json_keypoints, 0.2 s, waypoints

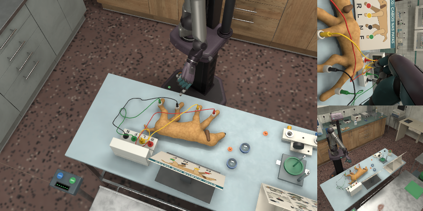R 374 162 208, 46 -44 -77, 70 72 1, 72, tips 15 -12 123, 15 105 124, 6 43 74, -10 40 66, -21 39 60. Camera 1026 688 1547, -32 -35 -88, -64 77 -7
{"arm": {"points": [318.2, 215.2, 299.6, 342.0, 129.0, 207.4, 405.8, 194.7, 207.9], "thumb": [15.1, -12.3, 122.9], "index": [15.3, 105.1, 123.9], "middle": [6.3, 43.5, 74.2], "ring": [-9.5, 39.9, 66.3], "little": [-21.5, 38.9, 59.5]}}

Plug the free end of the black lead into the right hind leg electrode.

{"done": true}
